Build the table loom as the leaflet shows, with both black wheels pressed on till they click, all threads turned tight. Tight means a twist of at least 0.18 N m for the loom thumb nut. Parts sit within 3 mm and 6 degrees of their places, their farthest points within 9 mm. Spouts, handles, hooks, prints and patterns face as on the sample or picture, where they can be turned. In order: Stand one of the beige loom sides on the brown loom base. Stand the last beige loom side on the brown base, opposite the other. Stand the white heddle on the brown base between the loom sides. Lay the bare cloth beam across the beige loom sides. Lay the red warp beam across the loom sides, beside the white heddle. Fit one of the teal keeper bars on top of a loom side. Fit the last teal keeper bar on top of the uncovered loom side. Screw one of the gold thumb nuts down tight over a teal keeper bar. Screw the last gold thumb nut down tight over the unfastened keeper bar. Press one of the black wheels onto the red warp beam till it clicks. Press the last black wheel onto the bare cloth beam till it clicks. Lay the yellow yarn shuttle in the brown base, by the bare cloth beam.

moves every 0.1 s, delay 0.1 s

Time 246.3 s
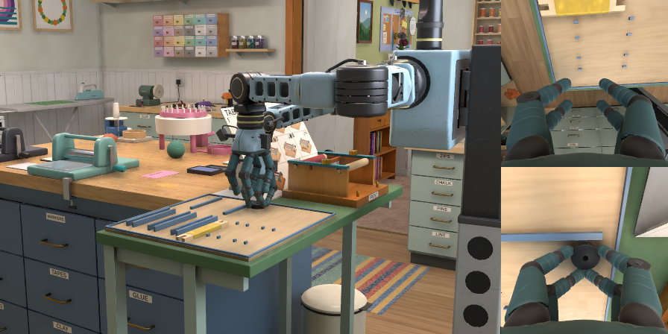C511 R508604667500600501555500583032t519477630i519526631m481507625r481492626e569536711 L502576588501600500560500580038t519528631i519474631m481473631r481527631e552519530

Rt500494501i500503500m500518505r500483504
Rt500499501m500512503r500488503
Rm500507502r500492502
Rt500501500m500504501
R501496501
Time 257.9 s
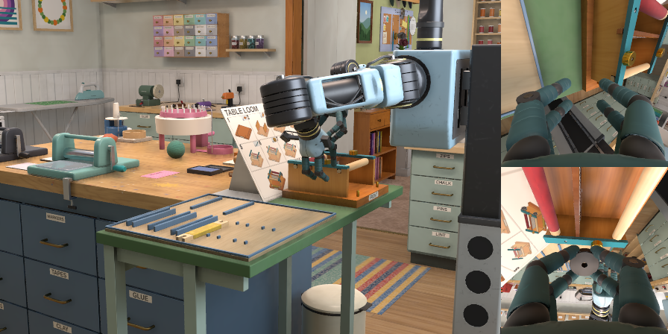C511 R560564707467581452580497441013t520486628i519515629m481514629r481486629e648526765 L554581669534579551543438566038t519528631i519474631m481473631r481527631e518528566

R547500537468536484500i501455459m501456462r501545461 L530500544503500499500
R545501536468535483500i501455459m501456462r501545461e569463465 L525500536
R542504534467533481500i501455459m501456462r501545461 L518500527502500500500
R539506533465531480500i501455459m502456462r502545461 L512500518
R536509531464529479500i502455459m502456462r502545461 L507500510
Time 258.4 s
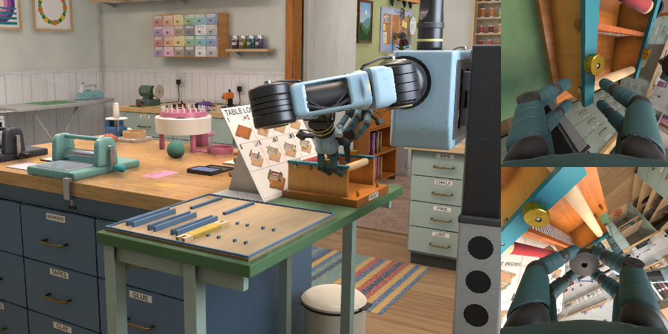C511 R579565722457563436537448423013t520486628i519515629m481514629r481486629e676511752 L564581684535577553543436564038t519528631i519474631m481473631r481527631e513531585

R534512530464527478500i502455459m502456462r502545461 L504500504501499500500
R531516527464525477500i502455459m502456462r502545461
R528519525463522476500i502455459m502456462r502545461
R524522522462520475500i502455459m502456462r502545461
R521523520462518474500t497526485i502457464m502459467r502542466
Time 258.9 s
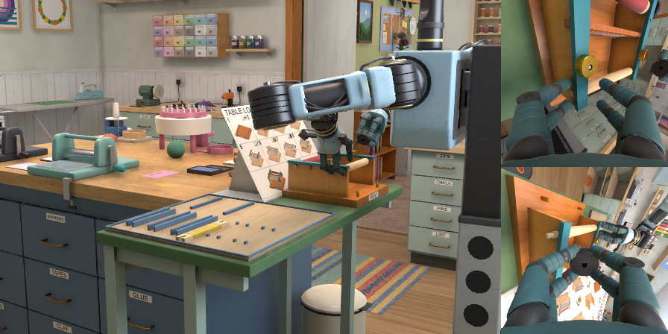C511 R591571733448540424489409459013t520486628i519515629m481514629r481486629e679508749 L564581685535577554542436564038t519528631i519474631m481473631r481527631e513532586

R518523517462515473500t497529482i502455458m502456462r502545461
R517522514462513473500i502455458m502456462r502545461
R514520511461511473500i502455458m502456461r502545460
R513518509461509473500i502455458m502456461r502545460
R511518507465506475500i502455459m502456462r502545461
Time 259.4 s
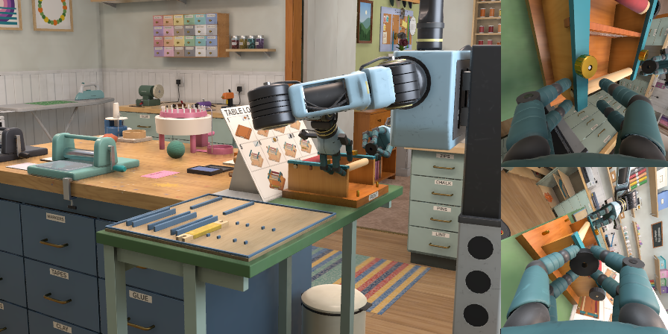C511 R597579739444517419453412513013t520486628i519515629m481514629r481486629e673513754 L564581685535577554542436564038t519528631i519474631m481473631r481527631e513532586

R509518504470503478500i502455459m502456462r502545461
R503517494477501483500i502455458m502456461r502545460
R496514485483501488500i502455458m502456461r502545460
R492509481489501492500t497527484i502456461m502458465r502543464
R492504482494500495500t497522489i503461470m503463473r503538472
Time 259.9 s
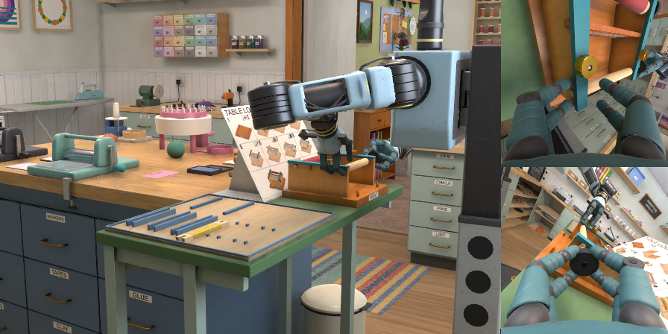C511 R599586738443501418434440545013t520486628i519515629m481514629r481486629e666522759 L564581685535577554542436564038t519528631i519474631m481473631r481527631e513532586

R494501488t497519491i503464475m503467478r503534477
R497499494499500499500i503464475m503467478r503534477 L500499499
Ri503464475m503467478r503534477
Ri503464475m503467478r503535477
Ri503464475m503467478r503535477
Ri503464475m503467478r503535477
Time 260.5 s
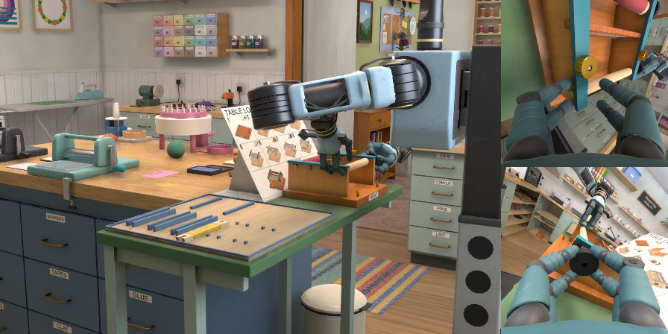C511 R597586735443499418432444547014t520485628i519515629m481514629r481485629e665523759 L564581685535577554542436564038t519528631i519474631m481473631r481527631e513532586

Ri503464475m503467478r503535477
Ri503464475m503467478r503535477
Ri503464475m503467478r503535477
Ri503464475m504467478r504535477
R500500497i503464475m504467478r504535477 L500500497
Ri503464475m504467478r504535477
Ri503464474m504467478r504535477 L500500497
Ri504464474m504467478r504535477 L500500498
Ri504464475m504467478r504535477
Ri504464475m504467478r504535477
Ri504464474m504467478r504535477
R499499497i504464474m504467478r504535477
R497498495500499500500i504464474m504467478r504535477 L501500501
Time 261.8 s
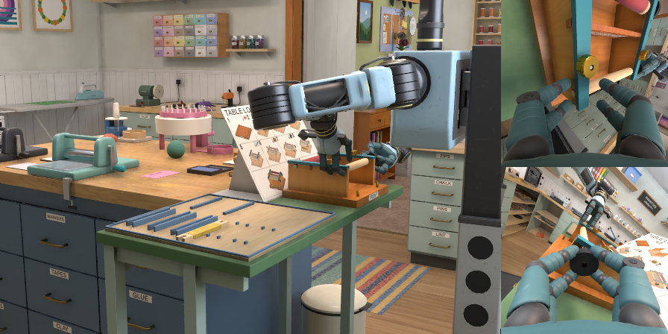C511 R597587734443499418432444547014t520485629i519515629m481514629r481485629e665523759 L564581685535577554542436564038t519528631i519474631m481473631r481527631e513532586

R496497493i504464474m504467478r504535477 L502500502500500499500
R497498494i504464474m504467478r504535477 L502500503
R498499496500499500500i504464474m504467478r504535477 L502499502
R499499497t497520491i504464474m504467478r504535477
Ri504464474m504467478r504535477 L501499500
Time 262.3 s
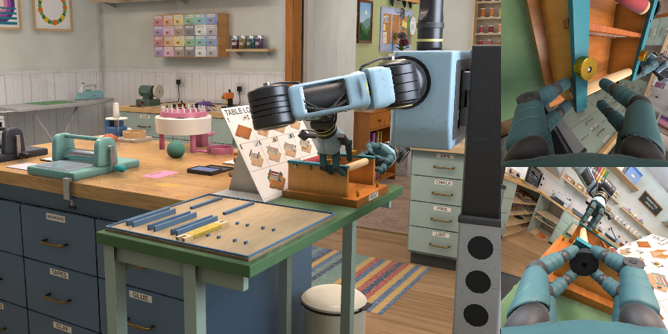C511 R595586733444499417432444547014t520485629i519515629m481514629r481485629e665523760 L565581686536576554541436564038t519528631i519474631m481473631r481527631e513532587

Ri504464474m504467478r504535477
Ri504464474m504467478r504535477
Ri504464474m504467478r504535477
Ri504464474m504467478r504535477
Ri504464474m504467478r504535477
Ri504464474m504467478r504535477
Ri504464474m504467478r504535477
R501499497i504464474m504467478r504535477
R500499496i504464474m505467478r505535477
R499499495i504464474m505467478r505535477
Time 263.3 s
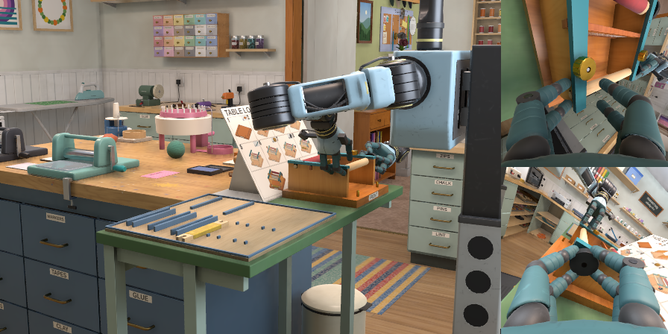C511 R595586732445499417431444546014t519485629i519515629m481514629r481485629e665523759 L565581686535576554541436564038t519528631i519473631m481473631r481527631e513532587

R498500495i504464474m505467478r505535477
R498500495i504464474m505467478r505535477
R498499495i504464474m505467478r505535477
R498499495i504464474m505467478r505535477
Ri505464474m505467478r505535477
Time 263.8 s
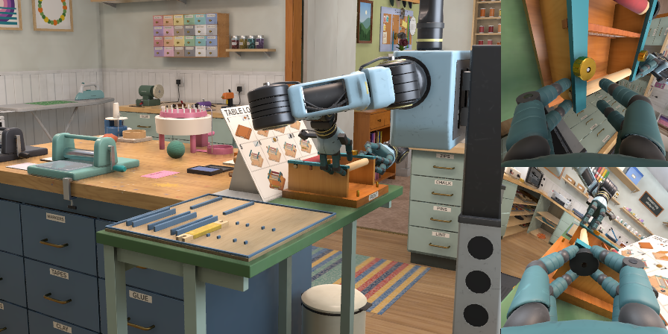C511 R594586731444499417431444546014t519485629i519515629m481514629r481485629e665523760 L565581686535576554541436564038t519528631i519473631m481473631r481527631e513532587

Ri505464474m505467478r505535477
Ri505464474m505467478r505535477
Ri505464474m505467478r505535477
Ri505464474m505467478r505535477
Ri505464474m505467478r505535477
R499499497i505464474m505467478r505535477 L501500499
R498499495i505464474m505467478r505535477 L502500501
R497499494i505464474m505467478r505535477 L503501502
R497499493t497522489i505462471m505465475r505537474 L503501503
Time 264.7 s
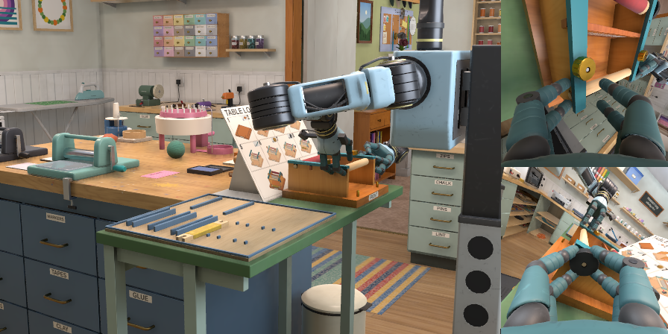C511 R594586730445499417431444546014t519485629i519515629m481514629r481485629e665523760 L565581686535577554542436564039t519528631i519472631m481472631r481527631e513532588

R497500493t497525487i504459466m505461471r504541469 L504502505
R496500492t497528484i504456460m504458465r504544463 L505502506i500502501
R495500491t497530482i503455457m504456462r504545460 L506503507i500504501m500504500
Rt499531479i500455461 L506503507m500506500
R494499490 L506503507i500508500m500508500
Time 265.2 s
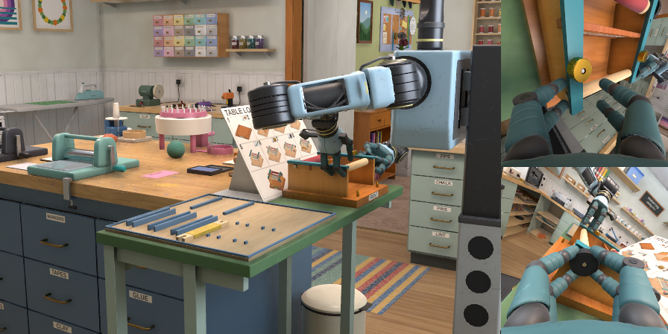C511 R593586729445499417431444546013t519486628i519515629m481514629r481486629e665523760 L565581687534578553542437565045t519528631i519466631m481467631r481527631e513532590

R494499490 L506503507i500511500m500511500
L506503507i500513499m500512500
Li500515499m500514500
Li500516499m500516500
Li500518498m500518499
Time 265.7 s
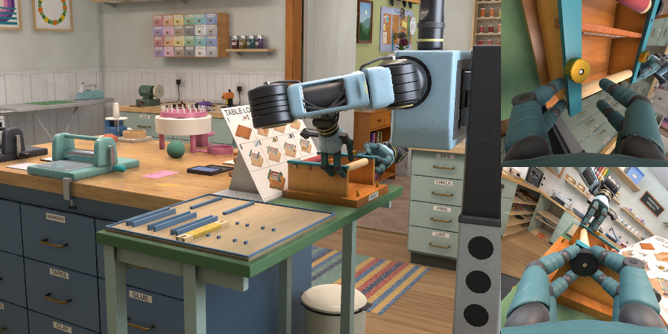C511 R593586729445499417432443546012t520487627i519515629m481514629r481486629e665524760 L565581688534578552542438566047t519528631i519465632m481465631r481527631e513532591

Li500519498m500519498
Li500520498m500520498
Li500521497m500521497
R496499492 L504503504i500522497m500522497
R497499494 L503502501i500523496m500523497
R498499496 L501501499i500523496m500524496
R500499497 L500499497i500522495
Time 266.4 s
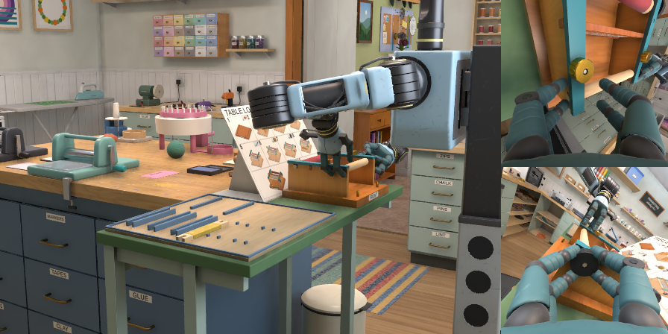C511 R593586729445499417432443546012t521487627i519515629m481514629r481486629e665524760 L565582687534578552542438566041t519528631i519470632m481470632r481527631e513532590

R500499498500500500500 L500498497i500521495m500521495e500498492
R501499499 L500498497m500517496
L501498498i500513496m500514496
Rt498524486i500460471m500462472r500539471 Li500510497m500510497
Rt499510496i500482492m500483492r500517492 L502499499i500505498m500506498
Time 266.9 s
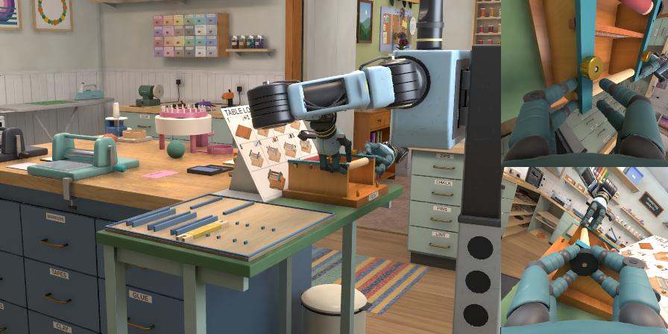C511 R594586730444499417432444546012t521487627i519515629m481514629r481486629e665523760 L564582686535577553542436565028t519528631i519484629m481483630r481527631e513532587

R500499498t500499500i500501500m500501500r500499500 L501499499i500503499m500503498
Rt500497500i500503500m500503500r500497500 L500499497i500501500m500501499
R501499499t500496500i500504500m500504500r500496500 L500498496i500499500m500499499
R502499501t499490502i500509501m500510501r500490501 L498499494i500497500m500497500
R504500504t498487503i500510501m500512502r500488501 L497499493i500495501m500496501
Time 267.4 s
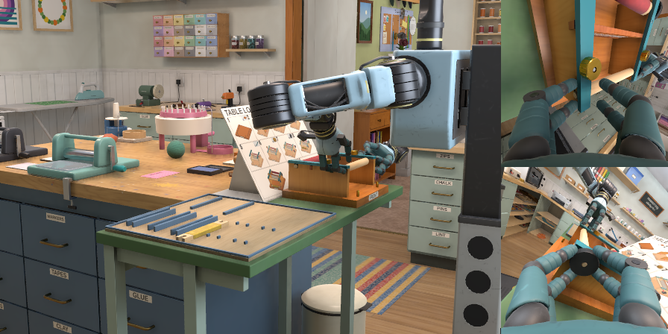C511 R594586730445499417432444546021t521482628i519520630m481518629r481481629e665523760 L564582685535577554542436564029t519528631i519482630m481482629r481527631e513532586

R507500508t498489503i500508501r500489501 L495500491i500493501m500493501
R509499511t498496502i500504501m500505501r500496501 L495499490i500493501m500493501
R511497514t499500501 L495496490i500494501m500494501
R511493515 L495490491
R510482513 L496482492
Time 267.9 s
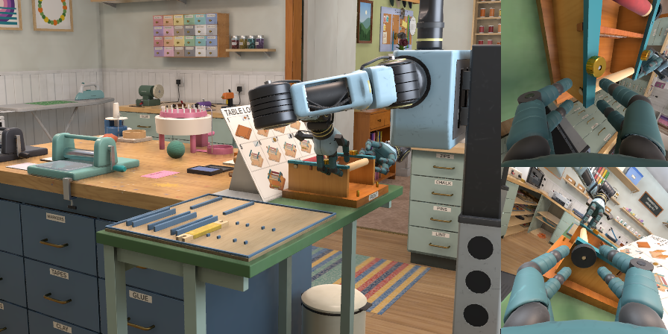C511 R597586735445499417432444546040t519472631i519528631m481528631r481471631e665523759 L562581682535576554541435564037t519528631i519475631m481475631r481527631e514531582

R507469510e516483492 L498476494
R504460504e519479489 L500472497
R501458499e520479487 L502472500
R500463496e517483488 L503475503
R499471496e512487491 L504481503
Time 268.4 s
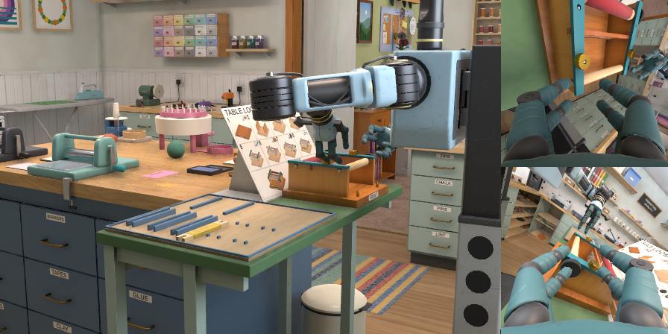C511 R599571738445500417431444546040t518472631i519528631m481528631r481472631e672514755 L561570681535577554542436564038t519528631i519473631m481474631r481527631e513526580

R499481497 L503487503
hold
hold
hold
hold
B497499497
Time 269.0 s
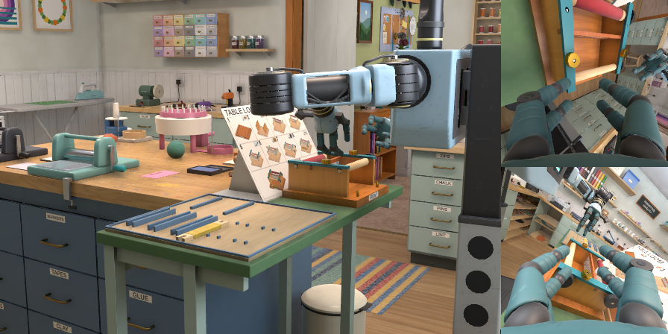C511 R599566737445499417431444546040t518472631i519528631m481528631r481472631e674512753 L562566682535576554542436564038t519528631i519473631m481474631r481527631e513524582

B486497488
B471494475
B458492463
B450491456
B448491455
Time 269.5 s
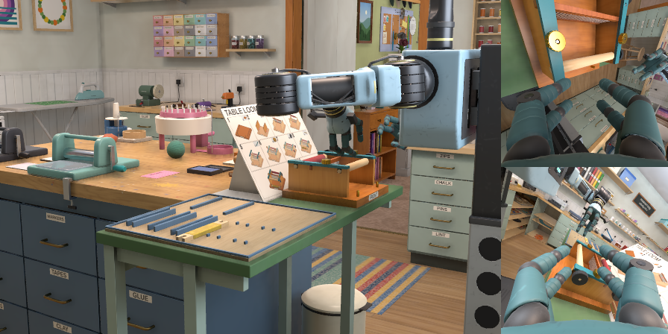C511 R616566736439499421435444551040t518472631i519529631m481528631r481472631e693512746 L575567683540576551546435561038t519528631i519473631m481474631r481527631e520524586

B452491459
B462493467
B477495479
hold
hold
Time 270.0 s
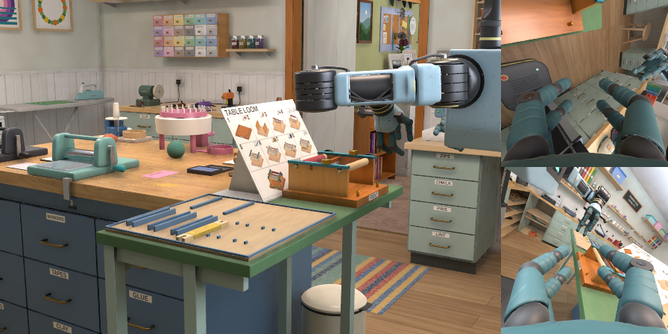C511 R653566727429499430443443559040t518472631i519528631m481528631r481472631e729512728 L606566681545577546554436554038t519528631i519473631m481474631r481527631e536524593

hold
hold
hold
hold
hold
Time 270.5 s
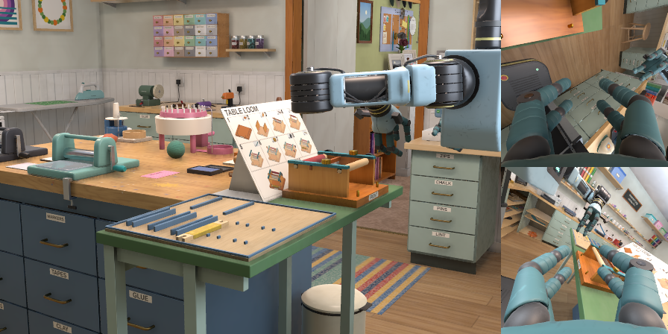C511 R651566729429499430442444559040t518472631i519528631m481528631r481472631e729512729 L604567682546576545554435554038t519528631i519473631m481474631r481527631e536524593

hold
L495494496498498499500i500499500m500499500
L492489491496496499500
L482489484495495499500
L471494478494494499500
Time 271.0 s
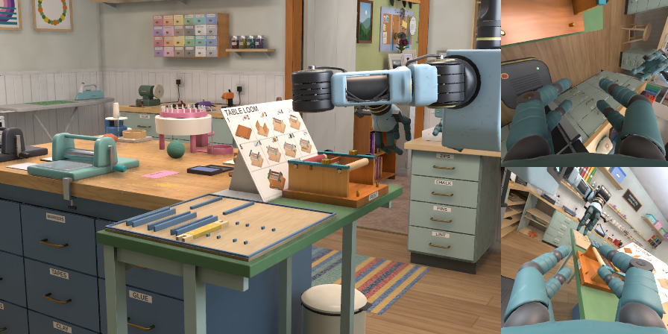C511 R652566729429499430442444559040t518472631i519528631m481528631r481472631e729512729 L603565681545577545552436557039t519528631i519473631m481473631r481527631e536523592

L458501472489489497500
L449506468484483496500
L444510466482480496500
L442511465483480497500
L442512464484481497500
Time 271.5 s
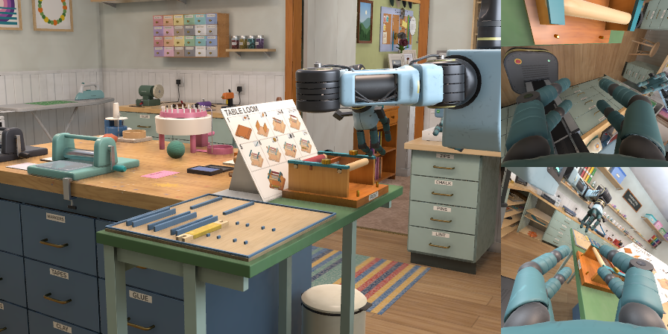C511 R652566728429499430442444559040t518472631i519528631m481528631r481472631e729512729 L583566668540583539535447577039t519528631i519473631m481473631r481527631e538522572

L442512464484482498500
L441513464485482498500
L441513464485481499500
L441513464485481499500e509496480
L441513464486481500500
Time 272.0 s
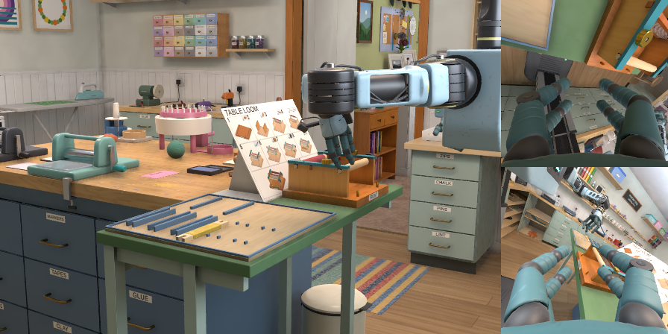C511 R652566728429499430442444559040t518472631i519528631m481528631r481472631e729512729 L558571654534589530510465593039t519528631i519473631m481473631r481527631e543522560

L441513464486481500500
L441513464486480501500
L442513465486480501500
L441513465487479502500
L441513465487479502500
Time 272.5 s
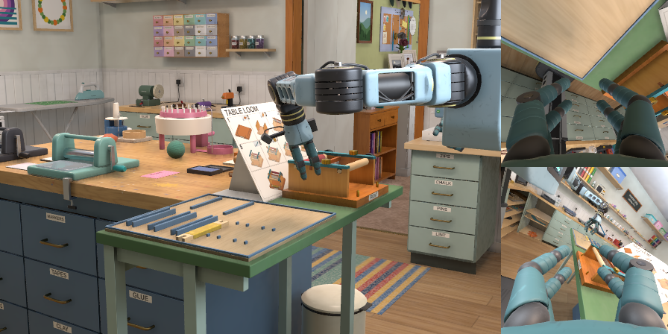C511 R652566728429499430442444559040t518472631i519528631m481528631r481472631e729512729 L536576641528593522485482597039t519528631i519473631m481473631r481527631e545521556

L441513464487479503500
L441513464488479503500
L441513464488479504500
L441513465488479504500e492498513
L442513465489479505500
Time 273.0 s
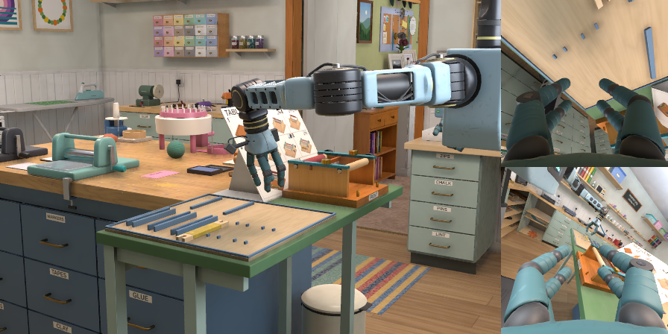C511 R652566728429499430442444559040t518472631i519528631m481528631r481472631e729512729 L510582626521597513456497590039t519528631i519473631m481473631r481527631e544522557

L441513465489478505500
L442513465489477506500
L446513467489476507500
L451513470489476507500
L459514475491482506500
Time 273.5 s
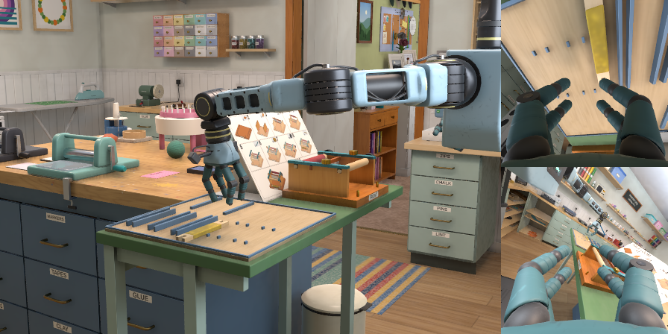C511 R652566728429499430442444559040t518472631i519528631m481528631r481472631e729512729 L485587612513599503430507571039t519528631i519473631m481473631r481527631e540522566

L468515481494488504500
L480516488496493503500
L490515494498495503500
L497510497
L500505499499499502500
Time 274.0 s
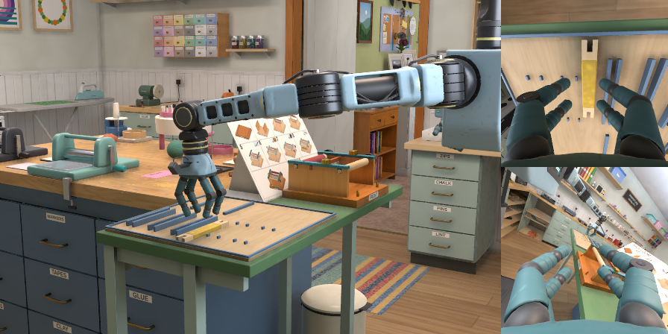C511 R652566728429499430442444559040t518472631i519528631m481528631r481472631e729512729 L473594604508600497418508556039t519528631i519473631m481473631r481527631e538525576

hold
hold
hold
hold
hold
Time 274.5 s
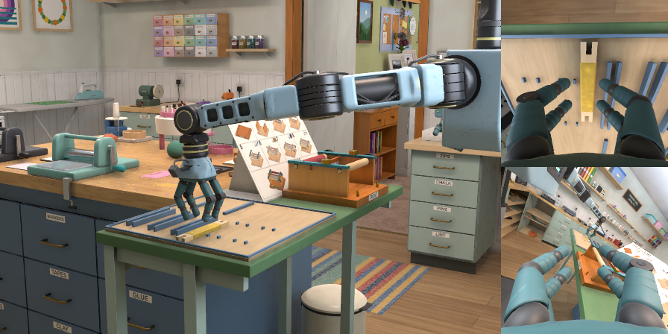C511 R652566728429499430442444559040t518472631i519528631m481528631r481472631e729512729 L472595604506600496417508555039t519528631i519473631m481473631r481527631e538526576

hold
L501499500
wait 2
L501504500499500498500
L502510500499500497500
L502517500498500496500
L502519500498500496500
L501518500
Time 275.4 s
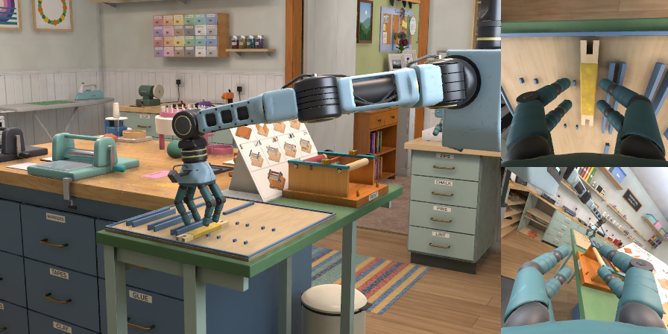C511 R652566728429499430442444559040t518472631i519528631m481528631r481472631e729512729 L473599604510599494417511555039t519528631i519473631m481473631r481527631e537527579

L501514500t500495500i500506500m500506500r500494500
L501510499t500489500i500512500m500512500r500488500
L501507499t500489500i500512500r500488500
Lt500499500i500503499m500502499r500497499
Lt500497499i500508497m500508497r500492497
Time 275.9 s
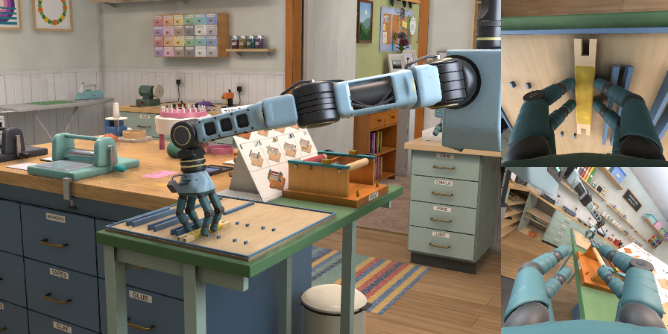C511 R652566728429499430442444559040t518472631i519528631m481528631r481472631e729512729 L473604605511599494417513555024t519520631i519480632m481479632r481520632e537531585

Lt500493497i500514494m500514494r500486494
Lt500491497i500516494m500516494r500484494
Lm500515495
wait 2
L503495500501505500500
L506489502502509500500
L515482508502513501500
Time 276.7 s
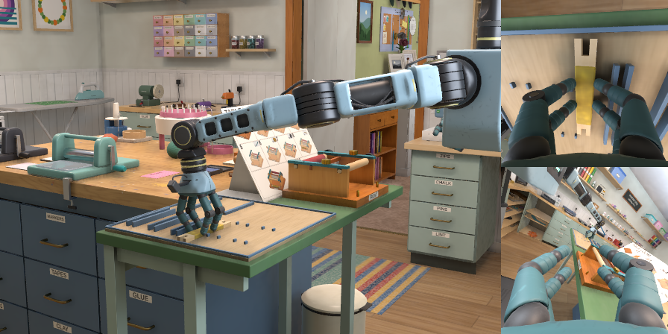C511 R652566728429499430442444559040t518472631i519528631m481528631r481472631e729512729 L473603605511599493419513557020t519519630i519482630m481483630r481518630e537531584

L526479515503516501500t500493498i500511497r500487496
L537476522505526502500i500512496m500512496
L545475527506536503500
L551474531506541504500i500513495m500514495
L555474534506541504500
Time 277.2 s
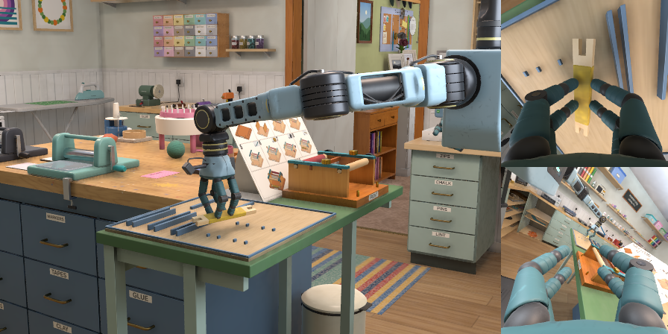C511 R652566728429499430442444559040t518472631i519528631m481528631r481472631e729512729 L485594613506600496444507582015t519516629i519484630m481483630r481515630e540525569

L557474536505540504500
L559475537504539503500
L559476538503539504500e502492493
L559478539503538504500e500492500
L559480539502539505500
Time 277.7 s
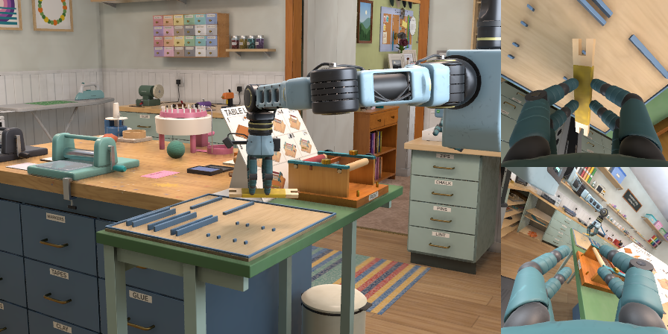C511 R652566728429499430442444559040t518472631i519528631m481528631r481472631e729512729 L512583630496600501504499600015t519516629i519484630m481484630r481515630e543521559

L559481540502539505500
L559483541501539506500
L559484541501539506500
L559486542500539506500
Re500499500 L558489543499539507500e487492543
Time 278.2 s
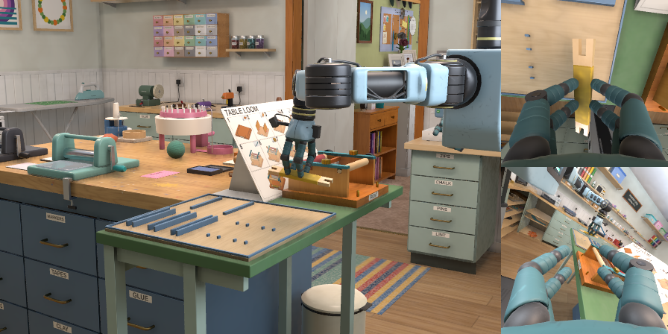C511 R652566728429499430442444559040t518472631i519528631m481528631r481472631e729512729 L534577646490599506552501585015t519516629i519484630m481484630r481515630e541519565

L558491544499539507500
L558494544498539508500
L558496544497539508500
L558499545497538509500
L557501546497538509500
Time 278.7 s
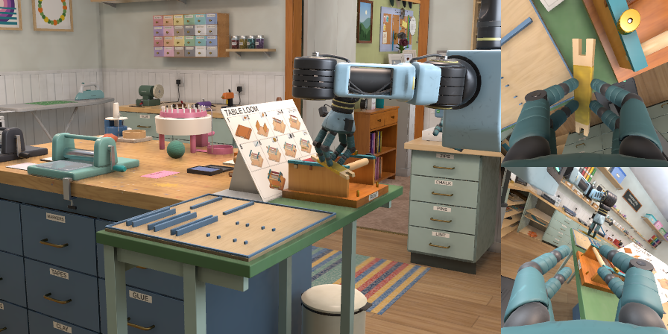C511 R652566728429499430442444559040t518472631i519528631m481528631r481472631e729512729 L558574665482598510589512543015t519516629i519484630m481484630r481515630e536517587

L556503546496538509500e513493574
L556505546495538510500
L554506545495539511500
L549509542494541512500
L542513539493540512500
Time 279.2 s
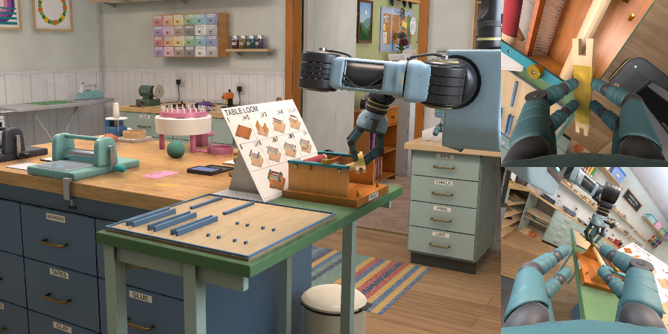C511 R652566728429499430442444559040t518472631i519528631m481528631r481472631e729512729 L581576685475596514596527488015t519516629i519484630m481484630r481515630e542514618

L533523536495531509500
L523532532497520506500
L510537524499512503500
L499536516500507502500
L494529508500505501500
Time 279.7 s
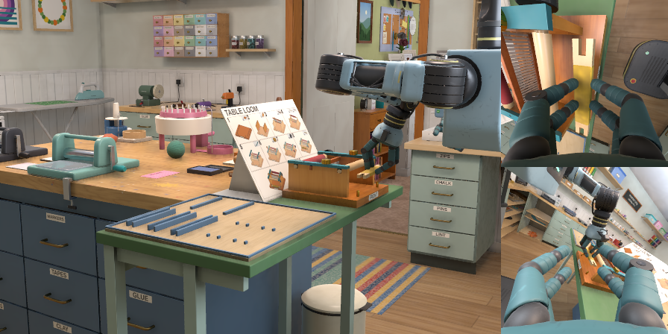C511 R652566729429499430442444559040t518472631i519528631m481528631r481472631e729512729 L592587699470594518581535453015t519516629i519484630m481484630r481515630e554517637

L493521504500503501500
L496512501
L498505500
hold
hold
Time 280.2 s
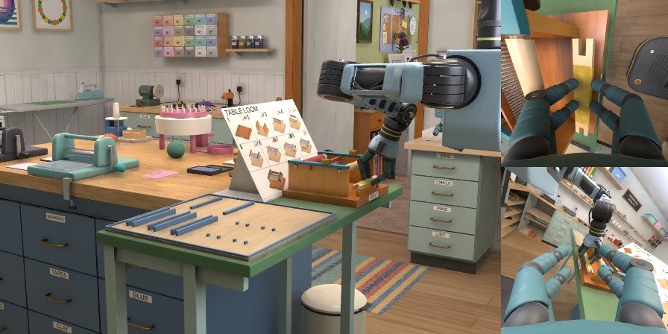C511 R652566728429499430442444559040t518472631i519528631m481528631r481472631e729512729 L590594701469593519579536450015t519516629i519484630m481484630r481515630e555521639

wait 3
L500499498
Lt500495499m500515494r500489496
hold
hold
L500500498
L500501496500501499500
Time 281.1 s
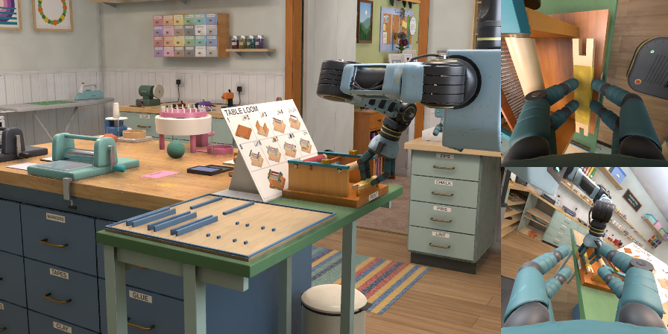C511 R652566728429499430442444559040t518472631i519528631m481528631r481472631e729512729 L590594701469593519579536451015t519516630i519484630m481484630r481515630e555521638

L500503495
L500503496
L500504498
L501504499
L501504499
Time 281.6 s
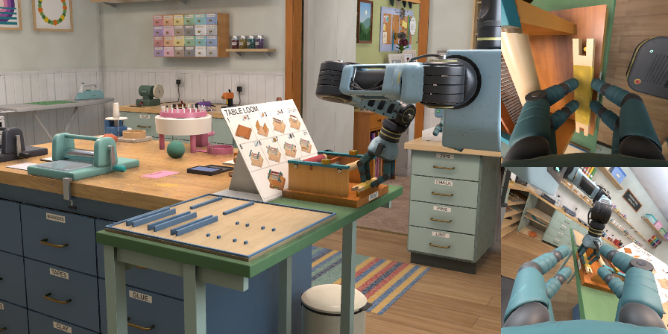C511 R652566728429499430442444559040t518472631i519528631m481528631r481472631e729512729 L590596700470594519579535450015t519516630i519484630m481484630r481515630e554521638

L501504498
L500503498
L500503498
L500503499
L500503499
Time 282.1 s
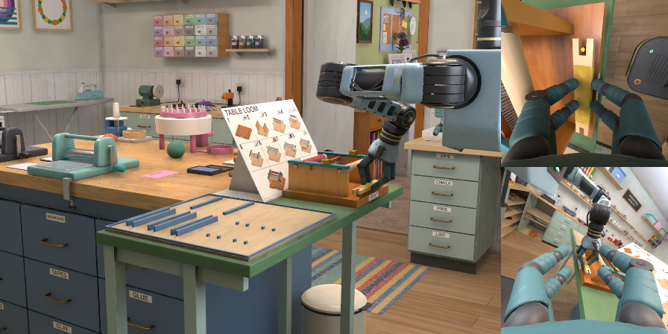C511 R652566728429499430442444559040t518472631i519528631m481528631r481472631e729512729 L590598700471594519579535450015t519516630i519484630m481484630r481515630e555522638

L500502499
L500502499
L500502499
L500502498
L500502498
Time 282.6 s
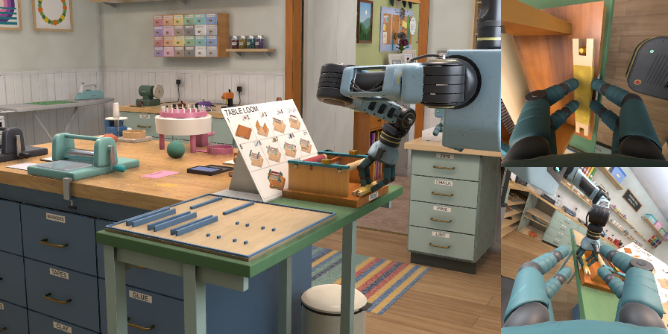C511 R652566728429499430442444559040t518472631i519528631m481528631r481472631e729512729 L590599700470594519579535450015t519516630i519484630m481484630r481515630e555523638

hold
hold
hold
L500499499501500501500t500496498i500510496m500511495r500492497
L501498499502500503500t500499500i500503499m500504499r500497499
L501498498503500506500t500501500i500499500m500499500r500501500
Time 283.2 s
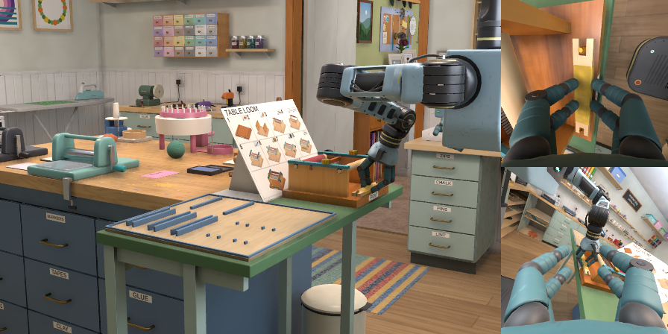C511 R652566728429499430442444559040t518472631i519528631m481528631r481472631e729512729 L590599700470593519579536450016t519516630i519484630m481484630r481516630e555523638

L502497498505500508500t500503500i500497500m500496500r500503500
L503495497506500510500t500505500i500495500m500494500r500505500
L503493497507500510500t500508501i500492501m500492501r500509501
L505490495506500509500t500506501i500493501r500507501
L508487493505500507500t500504501i500495501
